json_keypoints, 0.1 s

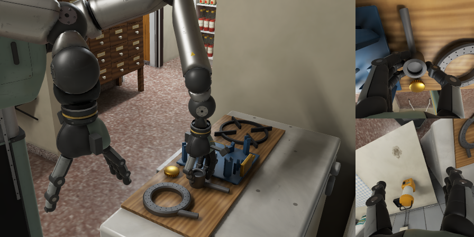R 564 18 1117, 0 0 -100, 0 100 0, 126, tips 0 -75 145, 23 74 147, 0 74 147, -23 74 147. L 459 436 898, 0 1 -100, 13 -99 -1, 41, tips 0 30 144, 23 -16 145, 0 -28 147, -23 -19 145. Base. Camera 1086 -236 1542, -66 61 -44, 67 74 2
{"right": {"points": [563.8, 18.0, 1237.3, 563.6, -55.3, 1117.5, 563.6, 90.8, 1117.2], "thumb": [0.0, -75.3, 145.1], "index": [23.0, 73.6, 146.7], "middle": [0.0, 73.6, 146.7], "ring": [-23.0, 73.6, 146.7]}, "left": {"points": [458.5, 435.5, 1018.0, 462.5, 405.9, 897.8, 454.7, 466.5, 898.2], "thumb": [0.0, 30.4, 144.3], "index": [23.0, -15.9, 144.8], "middle": [0.0, -28.4, 146.9], "ring": [-23.0, -19.5, 145.5]}, "base": [0.0, 0.0, 0.000]}

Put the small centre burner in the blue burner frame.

{"right": {"points": [563.9, 18.2, 1237.2, 563.8, -55.1, 1117.3, 563.8, 91.0, 1117.1]}, "left": {"points": [458.9, 435.9, 1028.6, 462.0, 413.7, 908.5, 456.1, 459.5, 908.7], "thumb": [0.0, 7.9, 136.6], "index": [23.0, -10.3, 143.3], "middle": [0.0, -7.7, 140.9], "ring": [-23.0, -9.4, 142.5]}, "base": [0.2, -0.1, 0.000]}
